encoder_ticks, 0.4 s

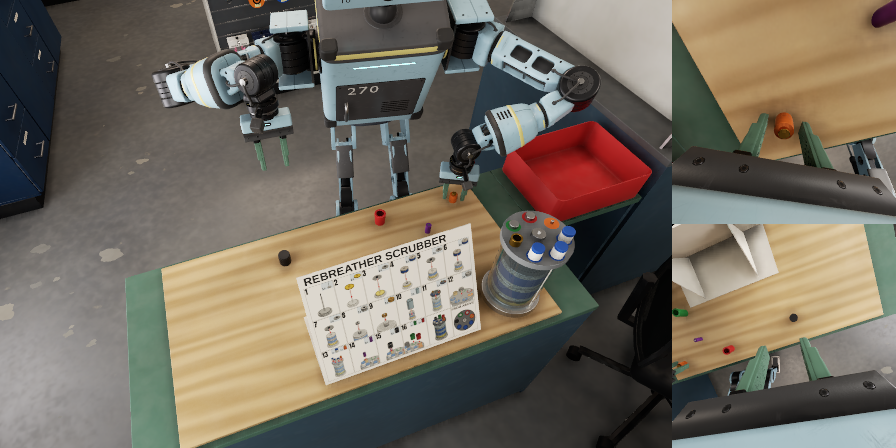R joints 124 65 -71 121 95 -101 48, 451 -307 367, 25 3 -97, 13 -99 0, 44. L joints 110 49 -121 132 61 -67 74, 324 211 36, 0 0 -100, -28 -96 0, 43. Torso joints 401. Base. Camera 1232 -197 1084, -63 2 -78, 9 99 -5
3463,2792,1245,3421,3130,900,2597,44,3303,2608,667,3546,2737,1286,2884,43,401,0,0,2048

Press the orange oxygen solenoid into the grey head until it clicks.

3463,2792,1245,3422,3130,900,2597,44,3301,2608,667,3545,2734,1287,2885,15,401,0,0,2048
